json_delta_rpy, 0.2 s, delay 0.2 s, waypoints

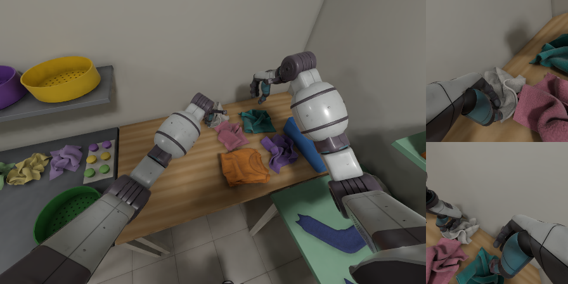R 790 -303 210, 9 2 -100, 96 25 10, 30, tips 21 32 153, 30 83 155, 6 83 154. L 836 -69 24, 2 0 -100, -99 15 -2, 4, tips 22 -49 154, 29 -81 155, 5 -65 155. Base. Head -7 51. Camera 154 -9 695, 62 -8 -78, -12 -99 0

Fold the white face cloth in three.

{"right": {"position": {"x": 0.9, "y": -0.1, "z": 0.3}, "grip": 0.26, "thumb": {"thumb_x": -0.1, "thumb_y": -0.7, "thumb_z": 0.2}, "middle": {"middle_x": 0.0, "middle_y": -0.1, "middle_z": 0.0}}, "left": {"position": {"x": -0.5, "y": 0.6, "z": -6.0}, "rotation": {"roll": 0.4, "pitch": 0.2, "yaw": 0.0}, "grip": 0.00, "thumb": {"thumb_x": 3.2, "thumb_y": -32.8, "thumb_z": -15.0}, "index": {"index_x": 0.0, "index_y": 21.2, "index_z": -7.1}, "middle": {"middle_x": 2.0, "middle_y": 12.3, "middle_z": -6.7}}, "base": {"forward": -0.3, "left": 0.4, "turn_left": 0.0}}
